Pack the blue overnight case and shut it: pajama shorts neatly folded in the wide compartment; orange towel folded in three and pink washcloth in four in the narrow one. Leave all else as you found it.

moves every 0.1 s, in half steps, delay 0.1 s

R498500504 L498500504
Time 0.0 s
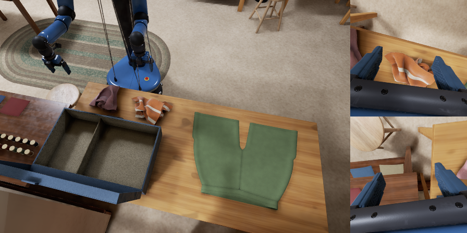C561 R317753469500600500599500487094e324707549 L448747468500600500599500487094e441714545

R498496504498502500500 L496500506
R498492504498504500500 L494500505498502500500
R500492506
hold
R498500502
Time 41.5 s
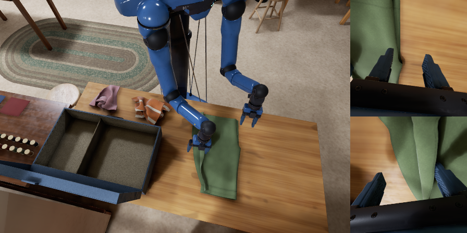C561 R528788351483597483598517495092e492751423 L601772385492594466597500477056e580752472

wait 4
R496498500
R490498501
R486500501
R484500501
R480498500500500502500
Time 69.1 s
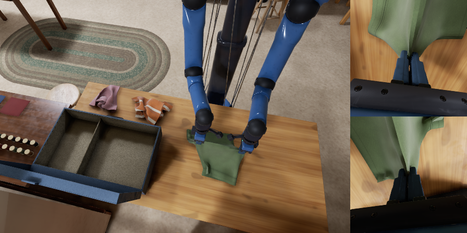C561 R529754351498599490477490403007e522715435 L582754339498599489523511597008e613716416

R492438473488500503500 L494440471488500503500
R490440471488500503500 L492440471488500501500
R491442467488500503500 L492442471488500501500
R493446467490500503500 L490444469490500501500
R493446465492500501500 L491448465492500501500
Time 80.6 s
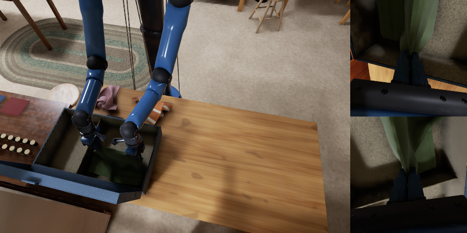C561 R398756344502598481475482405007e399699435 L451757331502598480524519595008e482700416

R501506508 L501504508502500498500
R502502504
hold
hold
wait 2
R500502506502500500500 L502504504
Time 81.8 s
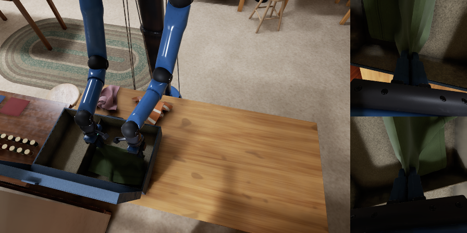C561 R399761349503599485476486404007e399701438 L452761336503599484525514596008e482702418

R506524527506500498500 L508524527506500498500
R506524529506500498500 L508524527506500498500
R506522527506498498500 L508524527506498498500
R506522527506498498500 L506524527506498498500
R506524527506500498500 L506524527506500496500
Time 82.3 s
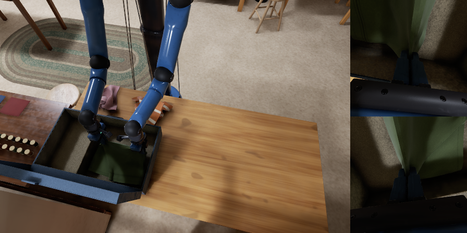C561 R401768356505599490476492403007e399704442 L454768343504599490524509597008e484705422

R506522527506500498500 L508524527506500496500
R506522527506500498500 L508522527506500498500
R506524529506500498500 L508522527506500498500
R506524527506500498500 L508524527506500498500
R506522527508500499500 L508524527506500498500
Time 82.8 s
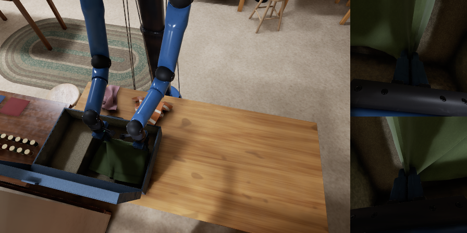C561 R402774364506600496476498403007e399706445 L456774350506600496524503597008e485707425

R506524527508498497500 L506524525506498498500
R506524527506498496500 L506524525506498498500
R504520524504500498500 L506522523506500498500
R504516520504500500500 L506518521504500498500
R503514516504500500500 L505514516504500498500
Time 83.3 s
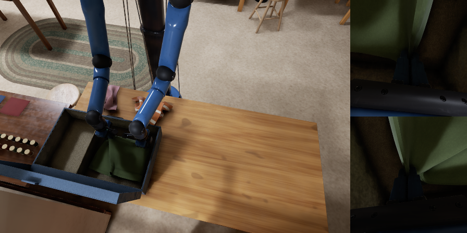C561 R404781371508600502477504403007e400708448 L457781357507600501524497597008e486709428

R503510512504500498500 L505510512
R502504506
L502502502
hold
hold
hold
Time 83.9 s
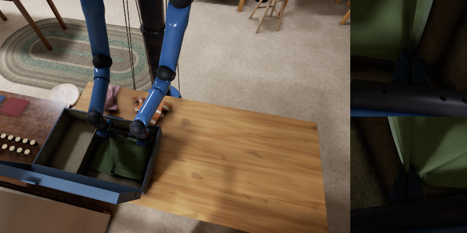C561 R404782372509600504477506403007e400709449 L458783359508600503524495597008e486709429

R500500502500500502505 L502500502500500500504
R502500504500500502510 L502500504500500500509
R501500508 L501500508
R501498510500500500519 L501500510502498498518
R503498510 L503498512
R505500512500500500504 L503496512500500500504
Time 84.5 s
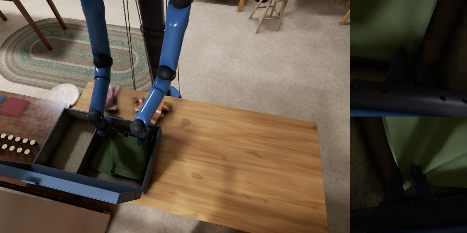C561 R405782374508600504477505403026e400710450 L458783361508600504523495597027e486710430

R505498516 L503496516
R505494518 L503494518
R503494512 L503494512
hold
hold
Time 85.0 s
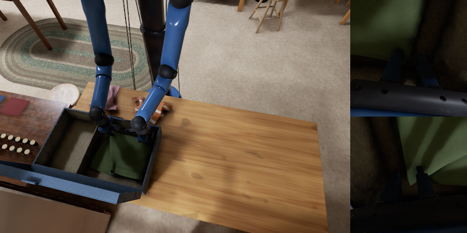C561 R406782378508600504477505403030e400712455 L459782364508600503523495597031e488712434

hold
hold
hold
R502498500
R502500498
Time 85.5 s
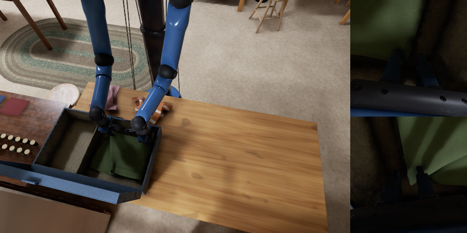C561 R406782378508600504477505403030e400712455 L459782364508600504523494597031e488712434

hold
hold
R500498500
hold
R500494502 L500494500
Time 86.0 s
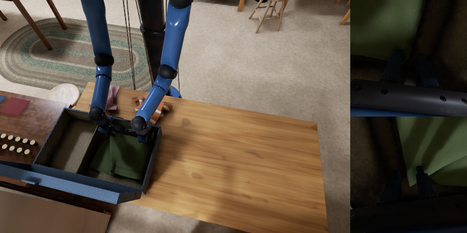C561 R406782377508600504477505403030e400712454 L459782364508600504523494597031e488712434

R500484500498500502500 L500484500498500500500
R500472500 L500472500498500502500
R500460498496502502500 L498462498496500504500
R498452496494502504500 L498454496496500504500
R496446496496500504500 L498448494496502502500
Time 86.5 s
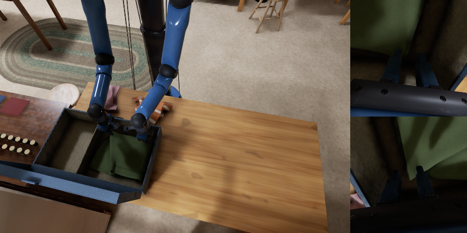C561 R406775377506600501476502403030e401712456 L459775364506600501523498597031e489713435

R497444492496500504500 L497444488494502504500
R495444484494500505500 L495444482494500505500
R494450477494500505500 L496450480494500505500
R494456473494500505500 L494456475494500505500
R494464475 L492464475496500504500
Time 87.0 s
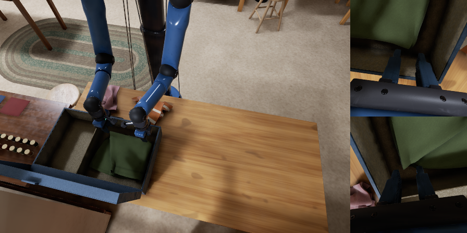C561 R404760373502600495476495403030e401712455 L458760360502600495524504597031e489713435

R496474480498500504500 L494472477496500502500
R495484486 L497484486498500502500
hold
hold
hold
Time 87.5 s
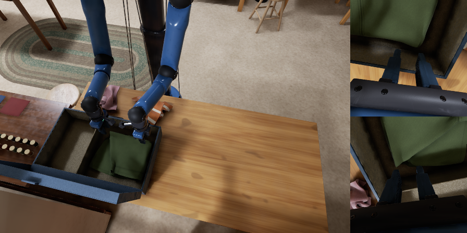C561 R403755369500600493476493403030e401710451 L457755355500600493524507597031e488711432

hold
R505498492496500500500 L506494504496502502500
R508496481494500502497 L513486509492502503500
R512494471492500503500 L521480516488502505500
R517492461490500503500 L526474520483504507503
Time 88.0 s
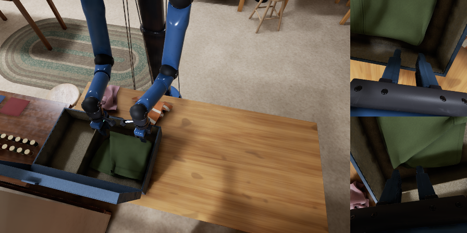C561 R404755366499600490476490403030e402710451 L459753357498599489525511596031e490713434

R520490453488500503497 L532470525479506508500
R520488449486502505494 L536466527477508508505
R522490448484502505500 L536464527475508508500
R520490445484500505497 L536464527477506508507
R520490445486500503500 L536464527477506510500
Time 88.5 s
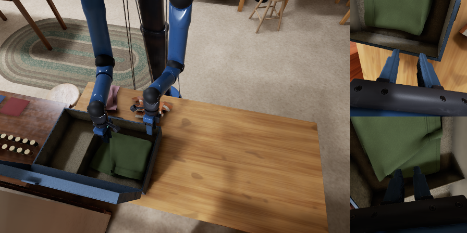C561 R410752352495597478476477406018e405706445 L468744364490594468529533590038e498719450

R522490446486500503497 L538464527475506510500
R522488448484500505500 L538464527475506508500
R520488447484500505500 L536462527477508508503
R520488447486500505500 L536462527477508510500
R520488447486500505495 L536464527477506510500
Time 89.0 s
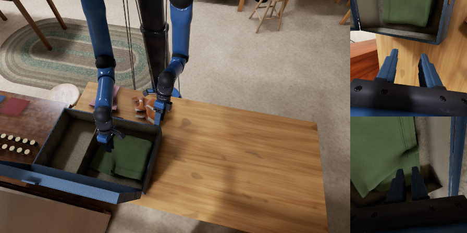C561 R416750338492593465477464410015e409701438 L478734371479584449531555578041e505721469

R520490451486500503500 L532466525479504508500
R517492459488500503500 L526470522481504507500
R513494469490500503500 L521478518486504505500
R508494477 L517484511490504503503
R503496488496500500500 L509490507494502502500
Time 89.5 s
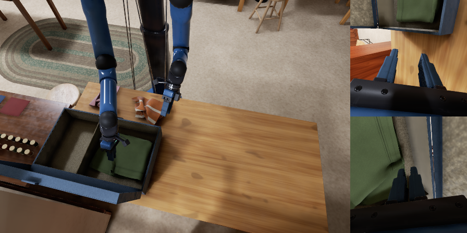C561 R421748326488589455478454414010e412694432 L486726378471572437530569566041e506720485

L502498502
hold
R500500500
hold
hold
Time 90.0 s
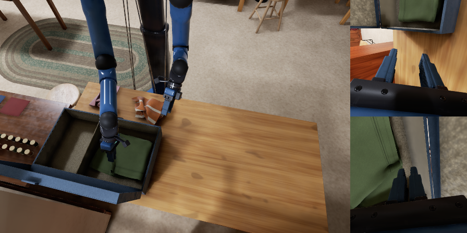C561 R421747325489588454478453415010e412693431 L486725378470571436530570564044e505720487

hold
R500502500 L500502500
R500514500e500514500 L500514500e500514502
R500530500e500532500 L500530502e500532502
R500544500e500542500 L500544500e500542504
R500552500e500540500 L500552498e500540506
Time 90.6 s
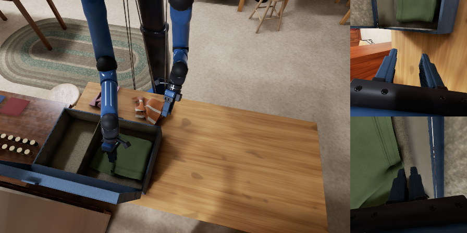C561 R421752325489588454478453415010e412697431 L486730378470571436530570564044e505723487

R500546500e500540500 L500548500e500538506
R500538500e500540500 L500538502e500540502
R500538502e500540500 L500536502e500540500
R500536502e500540500 L500536500e500540500
R500536500e500538500 L500536500e500540500
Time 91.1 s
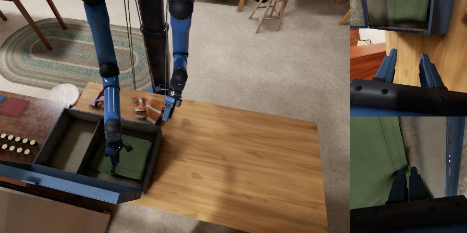C561 R421765325489588454478453415010e412708431 L486743378470571436530570564044e505734488

R500538500e500538500 L500538500e500540500
R500534500e500540500 L500532500e500540498
R500520500e500534500 L500520500e500536494
hold
hold
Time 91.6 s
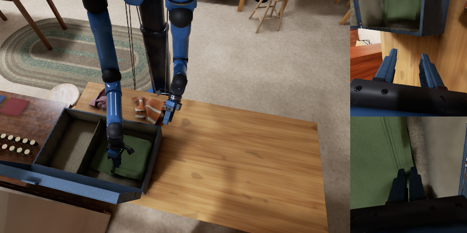C561 R421773325489588454478453415010e412718431 L486751378470571436530570564044e505744487

hold
hold
hold
R500504498 L500500500
R500508494
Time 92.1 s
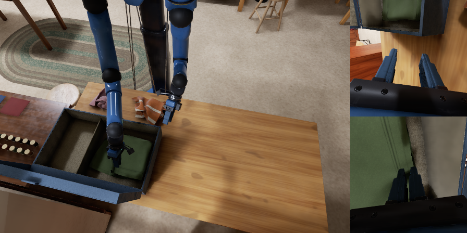C561 R421773325489588454478453415010e412718431 L486750378470571436530570564044e505745487

R499512490
R499516488
R497520486502498500500
R497520484
R497520484
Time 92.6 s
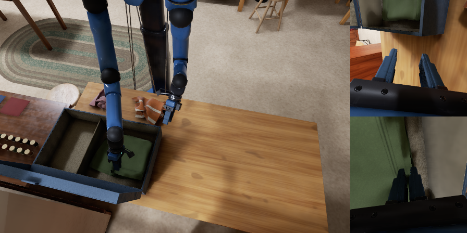C561 R421777322489588455479453414010e413714427 L486750378470571436530570564044e505745487

R499518488
R499512490
R498508494
hold
hold
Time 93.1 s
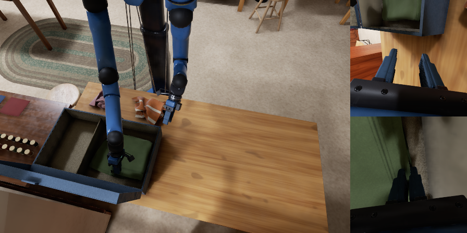C561 R420781319489588455479453414010e413707421 L486750378470571436530570564044e505745487

R500500500
hold
hold
R498502502500500502500
R494506504
R490508505
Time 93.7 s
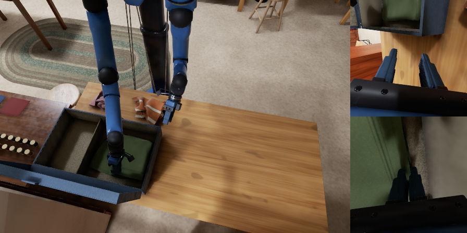C561 R420781319489588454479453414010e413707421 L486750378470571436530570564044e505745487

R486508505
R482504505
R477502506500500500497
R475500508500500500509
R473500508
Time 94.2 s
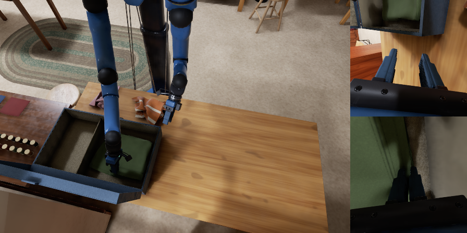C561 R416783320488588455479453414010e411710423 L486750378470571436530570564044e505745487

R473502508
R475500506
R475500506
R475500506
R475500506
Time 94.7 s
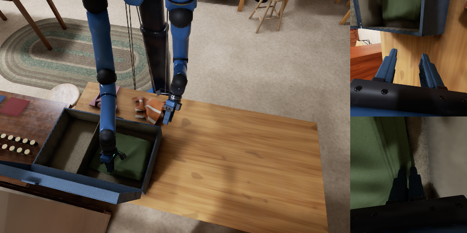C561 R409783322488588454479453414009e407715427 L486750378470571436530570564044e505745487

R475500506
R477500506
R482500505
R486500505
R490500503
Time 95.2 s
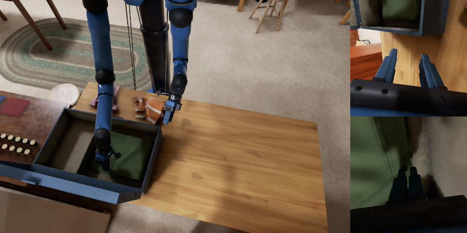C561 R403783323488588454479453414009e404717429 L486750378470571436530570564044e505745487

R494500502
hold
hold
hold
R500486506500500500505
R499470512
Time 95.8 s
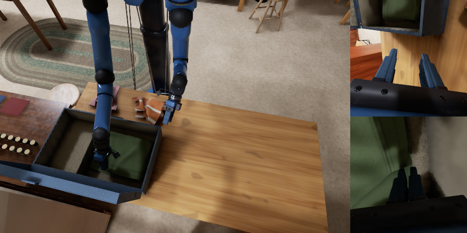C561 R401783324488588454479453414009e404718429 L486750378470571436530570564044e505745487

R499458518
R500450524500500500509
R504444530
R507446539500500498512
R510456545504496498500
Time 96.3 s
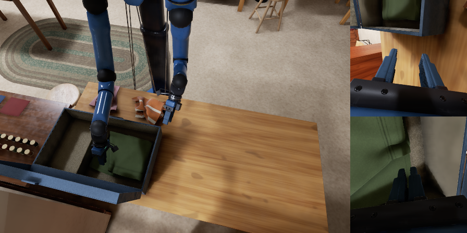C561 R401771329488588454479453414013e403724436 L486750378470571436530570564044e505745487

R514466551506490500504
R519470560508486501500
R523474566510484499503
R526478570510484499500
R530482575510484499504
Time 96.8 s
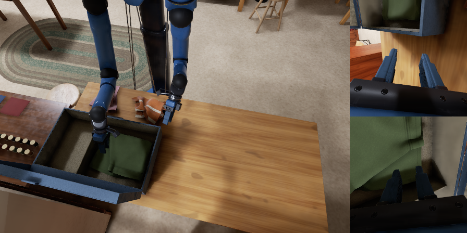C561 R405761344493590458487457410028e404731445 L486750378470571436530570564044e505745487

R530486575510484499500
R528488577510484499503
R526492574510482499500
R522496574512480501504
R522498574512478501500
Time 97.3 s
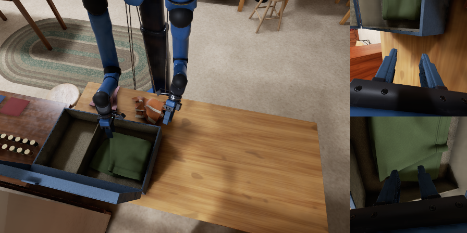C561 R412757365500594465501465406035e404738457 L486750378470571436530570564044e505745487

R522498572510476501500
R519498566510478501500
R515500557510482501503
R512500547508486501500
R509500533504488500500
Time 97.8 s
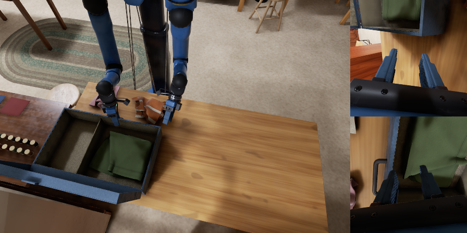C561 R417756384505596474520473406042e404741466 L486750378470571436530570564044e505745487

R505502516
R502500506502498500500
hold
hold
B499500500
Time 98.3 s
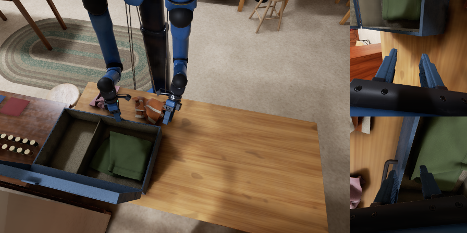C561 R418756388506597476525476406042e404742469 L486750378470571436530570564044e505745487

B493500500
B481500500
B468500500
B456500500
B447500500
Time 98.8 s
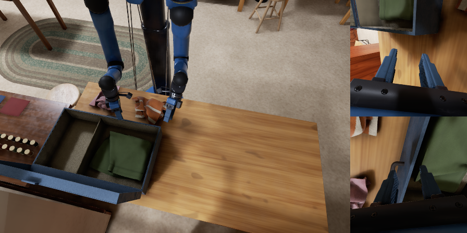C561 R420757394506597477525476406042e406742476 L488751384471571437530570565044e507745494

B441500500
B439500500
B439500500
B443500499
B450500499
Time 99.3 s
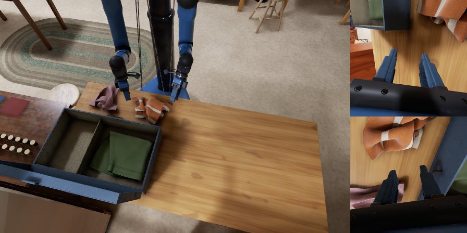C561 R428756427506597476525476406042e414742507 L496750416470571436530570564044e514745525

B460500500
L498502496500500500500 B472500501
B485500500
hold
hold
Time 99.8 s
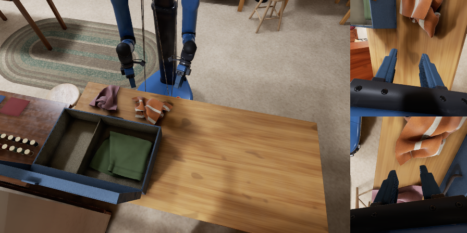C561 R433756446506597476525475407042e418742526 L500750436470570436530571564044e519745544

hold
hold
hold
R500504504 L495506508498500502500
R498514502500498500500 L487516507496502502500
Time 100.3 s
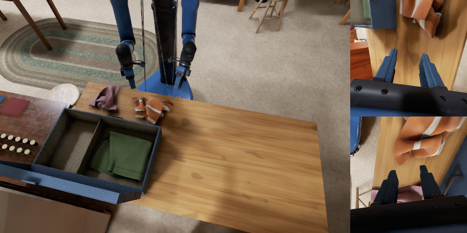C561 R432756445506597476525476406042e418742526 L500750435470571436530571564044e519745544

R496522502500496500500 L479526508494504504500
R496528504500494500500 L475532512492504505500
R496534506500492500500 L471538516490504505500
R494536505500492500500 L468542519488504505500
R493538507500494500500 L466544521487506507500
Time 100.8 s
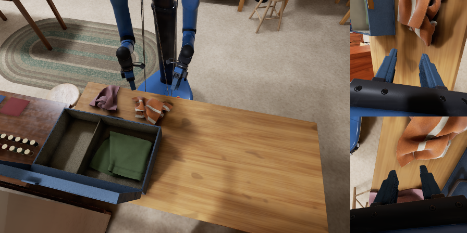C561 R431763446507597477530476408042e417743530 L494758438466565432529576559044e521742554

R496536506500494500500 L466542519487506507500
R496534504500494500500 L471540516487504507500
R496530504500494500500 L475534514490504505500
R496524504500494500500 L479526512492504505500
R498516504 L485518509
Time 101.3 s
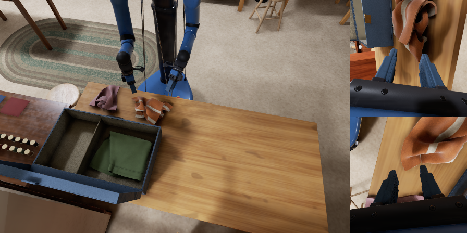C561 R430773447509597478535476409042e416745535 L486769442460555427527583548044e527738563

R498508502 L492510505498502502500
hold
hold
hold
L500500500
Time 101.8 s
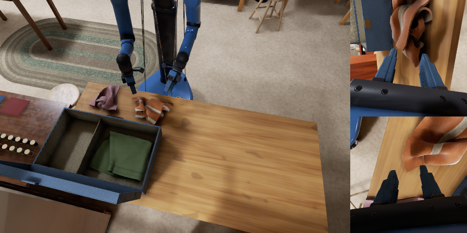C561 R429775448509597478536476410042e416745536 L483772443457553426526585546044e528738564

hold
hold
L500500498
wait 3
R500500498502504500500 L498500498498500500497
R500504496504508500500 L498500496496500502495
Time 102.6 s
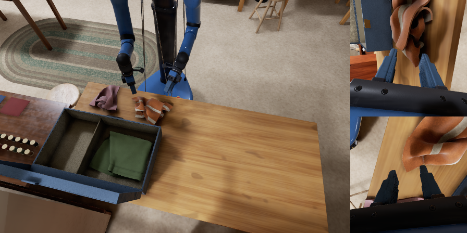C561 R429775448509597478536476410042e416745536 L483772443457553426526585546044e528738564

R500508494506514500500 L497500492494502504500
R501510492508518501500 L495502488492502505500
R499512490510522503500 L491506483491504507500
R499516490512526503500 L490506479489504507493
R501520490512526501500 L488508477488502505500
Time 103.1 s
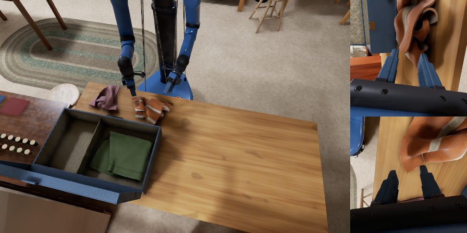C561 R429778446504599484521483404042e417744531 L482773440453545424523589539032e527739563

R499522490512526501500 L486510477490502505497
R499524492512526501500 L486510477489504507500
R498524494512526501500 L486510475489504507500
R498524496510522501500 L486512477
R500524496508518501500 L486512479498500502500
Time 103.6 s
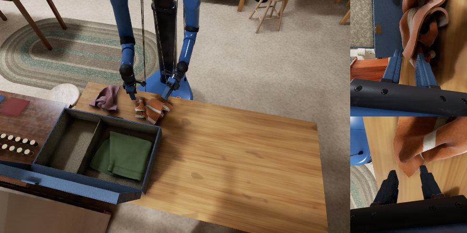C561 R429784443501600495496495400042e418742524 L478776433449535421519594529029e525741557

R500520496506514500500 L487512483
R500514496504510498500 L491510487
L495506494
R500502502502502500500
hold
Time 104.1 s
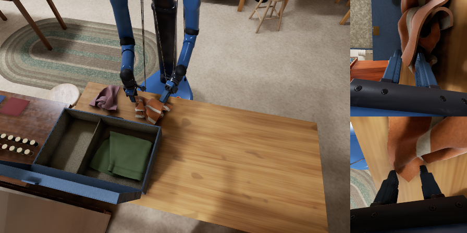C561 R429788442501600499487500401042e418741521 L476778429449534421519594529029e525743552

hold
R500500500 L500500498
R500502498 L498502496
R500504498 L495504494
R502504500 L493504489
R502506500 L493504487
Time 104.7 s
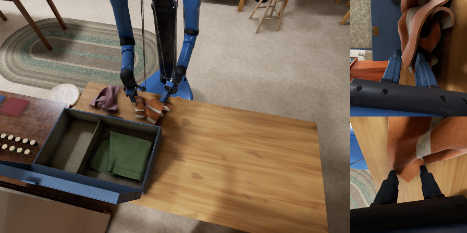C561 R429789442500600500486500401042e418741521 L475779428449534421519594529029e525743551

R502506500 L491504487
R502506500 L491506487
R502506500 L491506487
R500506500 L493504489
R500504500 L493504489
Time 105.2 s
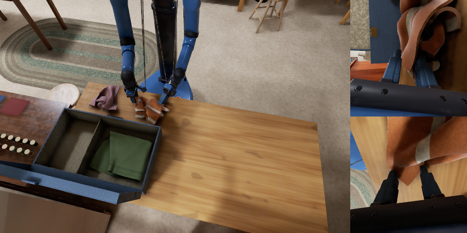C561 R430791442500600500486500401042e418741521 L473780425449534421518594529029e524744546

R500504500 L495504492
L496502494
hold
hold
hold
